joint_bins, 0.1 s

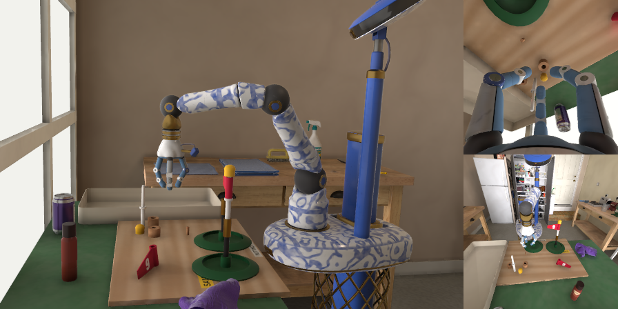R joints -26 32 -52 82 26 78 -39, 545 -69 197, -1 0 -100, 98 21 -1, 36, tips 0 -26 146, 22 13 146, -22 13 146. Torso joints 580. Base. Camera 905 1341 521, -37 -92 -15, -93 37 4

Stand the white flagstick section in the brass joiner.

144 135 136 111 129 135 106 64 128 128 128 128 128 128 128 128 128 128 128 128 128
